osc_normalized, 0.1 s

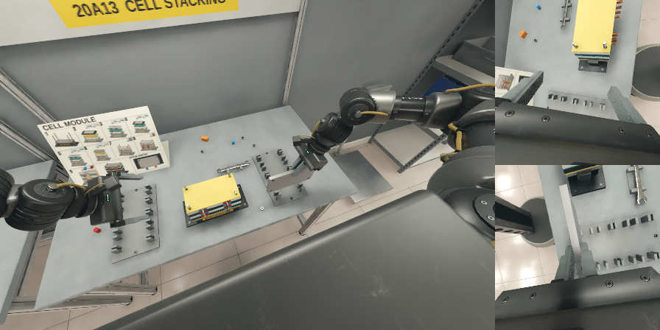R 405 -321 1048, 3 42 -91, 100 -2 2, 12. L 452 189 1113, 32 -48 -82, -91 9 -40, 110. Base. Camera 118 -27 1602, 55 -21 -81, -35 -94 0

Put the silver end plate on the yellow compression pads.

[0.026, 0.067, 0.058, 0.000, -0.079, 0.018, 1.00, 0.006, 0.031, 0.038, 0.013, 0.097, 0.033, -1.00, 0.000, 0.000, 0.000]
